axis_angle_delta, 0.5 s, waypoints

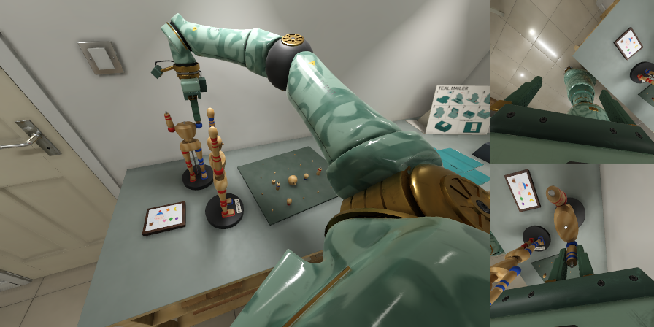R 616 -320 293, 0 1 -100, 87 -49 0, 19. L 417 200 381, 0 0 -100, 0 -100 0, 110. Base. Head -46 42. Camera 136 -60 550, 52 -53 -67, -72 -70 0

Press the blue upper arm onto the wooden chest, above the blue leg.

right position: 0.0 0.0 -1.8; rotation: 1.00 -0.01 0.00 0.4; gripper: 0.0
left position: 0.0 0.0 0.0; rotation: -0.54 -0.76 0.37 0.1
base: 0.0 0.0 0.0
head: 0.4 0.1
